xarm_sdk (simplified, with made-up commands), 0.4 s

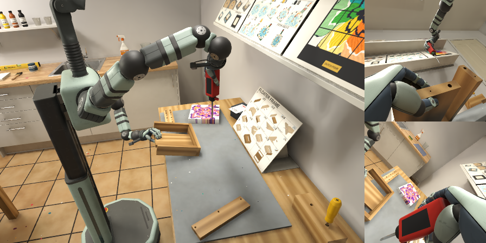R 513 -352 473, 4 14 -99, 34 93 15, 25, tips -17 18 97, 18 51 103, 6 61 105, -12 61 102. L 340 -69 74, 35 -91 -22, -33 9 -94, 12, tips 11 -24 104, 15 -48 104, 4 -50 105, -10 -51 102. Base. Camera 107 -1084 816, 31 79 -53, 92 -40 -7
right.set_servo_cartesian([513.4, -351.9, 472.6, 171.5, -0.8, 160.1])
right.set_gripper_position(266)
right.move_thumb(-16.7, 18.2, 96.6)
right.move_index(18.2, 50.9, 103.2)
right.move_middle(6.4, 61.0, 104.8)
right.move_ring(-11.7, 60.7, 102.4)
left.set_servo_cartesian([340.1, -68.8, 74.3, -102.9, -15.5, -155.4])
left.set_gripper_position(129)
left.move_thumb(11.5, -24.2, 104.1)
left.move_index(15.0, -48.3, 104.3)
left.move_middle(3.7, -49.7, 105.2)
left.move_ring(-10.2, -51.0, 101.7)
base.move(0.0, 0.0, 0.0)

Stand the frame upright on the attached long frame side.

right.set_servo_cartesian([512.5, -353.0, 473.5, 171.5, -0.7, 160.1])
right.set_gripper_position(107)
right.move_thumb(7.8, 64.0, 77.9)
right.move_index(16.5, 30.9, 93.0)
right.move_middle(5.1, 45.1, 98.8)
right.move_ring(-9.7, 51.9, 100.4)
left.set_servo_cartesian([363.9, -81.1, 136.3, -115.4, -29.2, -151.2])
left.set_gripper_position(0)
left.move_thumb(17.6, -58.5, 87.1)
left.move_index(16.5, -31.4, 96.4)
left.move_middle(4.1, -39.0, 100.2)
left.move_ring(-9.9, -46.9, 100.1)
base.move(-0.1, 0.0, 0.0)
